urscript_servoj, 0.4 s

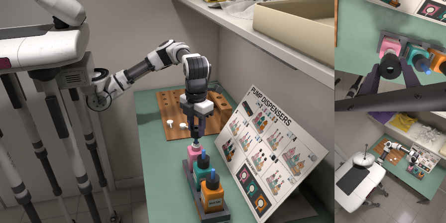R joints -10 114 79 97 65 97 -120, 590 -335 204, 0 0 -100, 47 -88 0, 40. Torso joints 586. Base. Camera 406 -1012 703, 11 85 -52, 98 -17 -6
servoj([-0.1685, 1.9824, 1.3724, 1.6978, 1.1324, 1.7005, -2.0945])
rq_move(162)
set_torso([0.586])
set_base([0.000, 0.000, 0.0000])

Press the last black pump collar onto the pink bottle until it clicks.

servoj([-0.1730, 1.9623, 1.3947, 1.7264, 1.1535, 1.6718, -2.1047])
rq_move(188)
set_base([0.000, 0.000, -0.0001])
